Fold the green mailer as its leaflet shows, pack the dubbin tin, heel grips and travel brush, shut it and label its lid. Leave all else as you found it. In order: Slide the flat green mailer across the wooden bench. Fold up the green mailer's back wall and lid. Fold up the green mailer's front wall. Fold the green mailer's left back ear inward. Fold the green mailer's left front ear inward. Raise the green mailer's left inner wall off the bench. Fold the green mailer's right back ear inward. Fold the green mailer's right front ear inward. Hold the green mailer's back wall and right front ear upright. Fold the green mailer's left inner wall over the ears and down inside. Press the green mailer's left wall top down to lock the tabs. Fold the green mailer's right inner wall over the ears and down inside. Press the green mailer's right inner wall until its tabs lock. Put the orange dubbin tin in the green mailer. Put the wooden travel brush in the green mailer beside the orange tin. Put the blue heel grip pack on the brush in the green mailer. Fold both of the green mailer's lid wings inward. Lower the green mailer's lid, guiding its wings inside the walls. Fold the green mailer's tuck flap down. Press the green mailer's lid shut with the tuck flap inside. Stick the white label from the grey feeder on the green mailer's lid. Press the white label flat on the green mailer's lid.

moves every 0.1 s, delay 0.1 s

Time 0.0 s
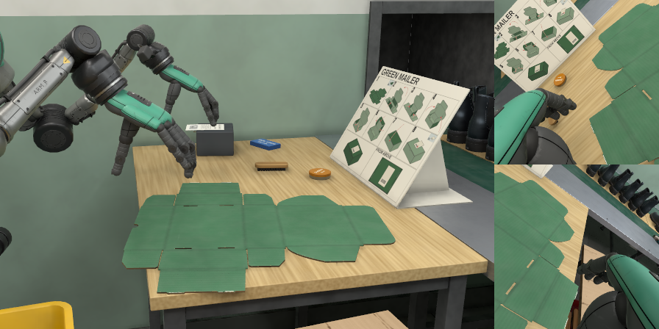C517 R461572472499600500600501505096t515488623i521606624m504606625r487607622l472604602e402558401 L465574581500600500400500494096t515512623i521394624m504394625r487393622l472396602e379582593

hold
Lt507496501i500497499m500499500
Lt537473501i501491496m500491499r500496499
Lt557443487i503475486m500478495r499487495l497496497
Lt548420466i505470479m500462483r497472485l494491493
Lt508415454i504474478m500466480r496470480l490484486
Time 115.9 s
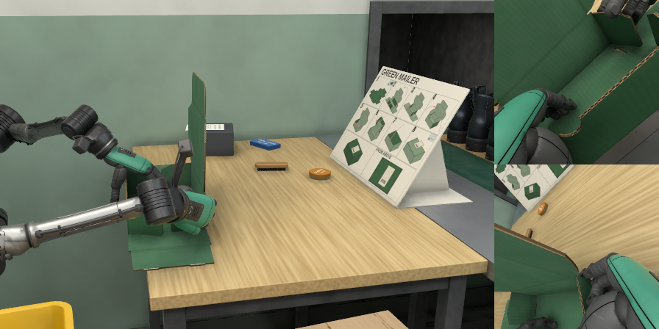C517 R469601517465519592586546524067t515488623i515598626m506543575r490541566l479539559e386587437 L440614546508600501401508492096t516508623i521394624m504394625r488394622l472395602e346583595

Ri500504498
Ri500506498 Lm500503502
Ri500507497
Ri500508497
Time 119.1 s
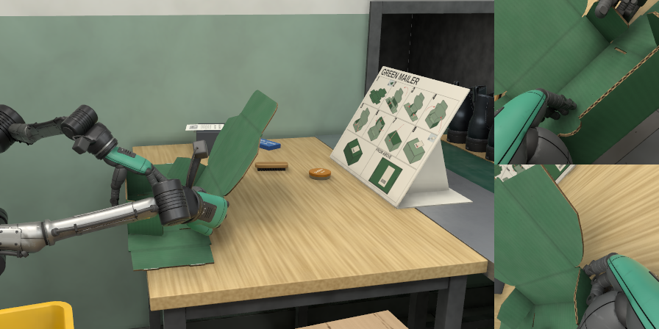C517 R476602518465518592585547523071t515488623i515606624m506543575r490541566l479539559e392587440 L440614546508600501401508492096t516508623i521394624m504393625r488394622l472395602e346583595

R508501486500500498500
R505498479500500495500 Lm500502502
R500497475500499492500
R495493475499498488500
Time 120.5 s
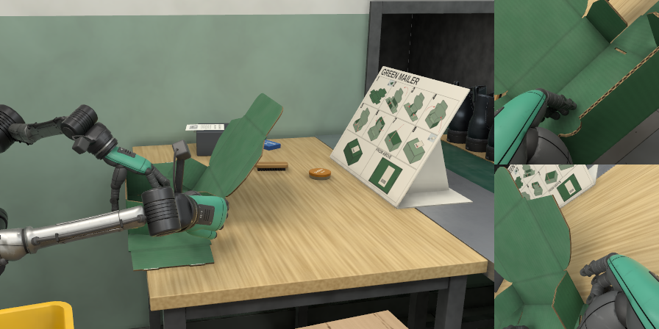C517 R476599504467526591593528525072t515488623i515606623m506543575r490541566l479539559e387586434 L440614546508600501401508492096t516508623i521394624m504394625r488394622l472395602e346583595

Rt501482490i505518489m498554539r496531544l498510533
Rt499482487i505519487m498575525r494571541l493548543
Rt500488489m499567502r498584514l489582515
Rm500536492r501557492l493571489
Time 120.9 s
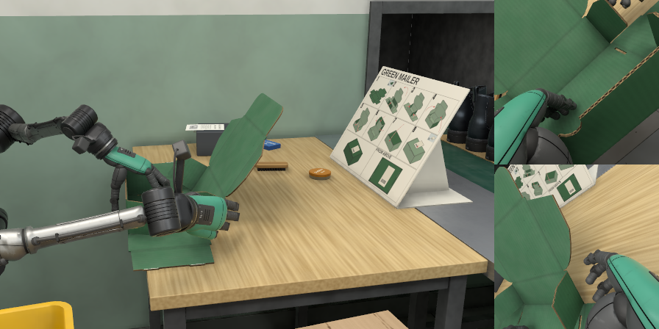C517 R476599504467526591593528525096t515468611i520625612m504608616r485591616l474569604e387586434 L440614546508600501401508492096t516508623i521394624m504394625r488394622l472395602e346583595

Ri500503496l497536480
Rr501506496l500510490
Ri500501498l500503496
hold
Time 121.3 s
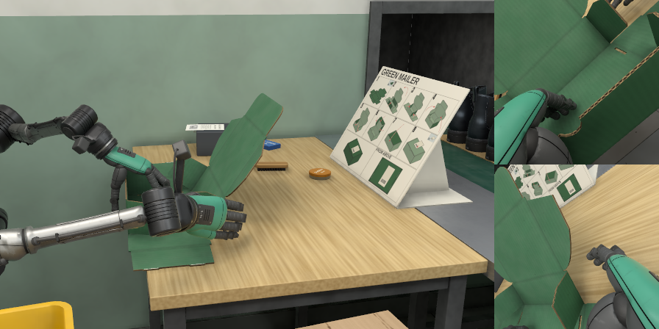C517 R476599504467526591593528525096t515464607i521629607m504630609r487630605l469624585e387586434 L440614546508600501401508492096t516508623i521394624m504394625r488394622l472395602e346583595

hold
hold
Rl501500500
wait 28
Lt501500500
hold
hold
hold
Lt499500500
hold
hold
hold
hold
hold
hold
hold
hold
hold
hold
hold
hold
hold
hold
hold
hold
R499503514500500499500t500501501i500499501m500498501r500499501l500499501
R498505528t500503502m500499500r500496504l501497504
R497505535499500499500t500511508i500494504m500496502
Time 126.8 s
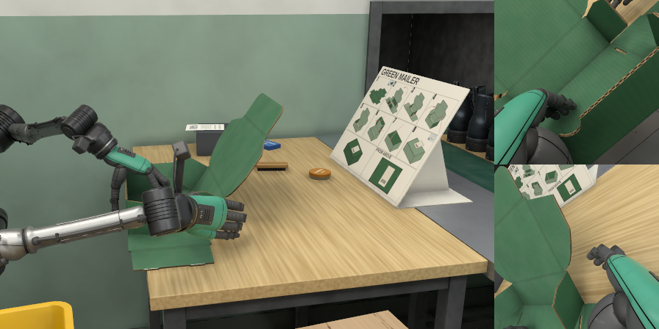C517 R475600505468527591593527525096t515464607i521629607m504630609r487630605l470624584e387586435 L440614546508600501401508492096t516508623i521394624m504394625r488394622l472395602e346583595

R497505532499500499500t500503503i500496503m500497503
R496503523t500508505i500495503m500497502
R493502512500500499500t501496498i500501500m500500501
R491501504t501504503i500498502m500498501
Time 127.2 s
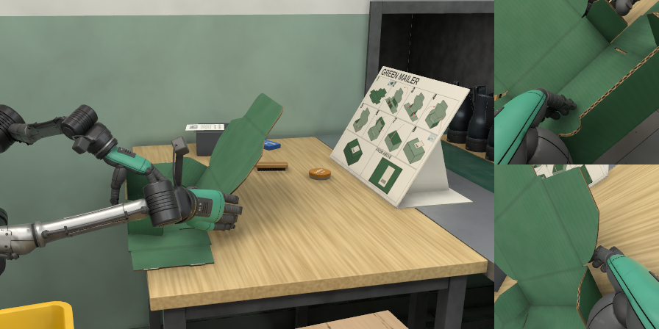C517 R474602518468528590593526525096t515471612i521624611m504626611r487626609l470622588e387588440 L440614546508600501401508492096t516508623i521394624m504394625r488394622l472395602e346583595

R490501500t501515508i500492505m500495503
R491500499t500497498i501500500m500500501
R491501498i501504498
R493500499i501506497m500503499
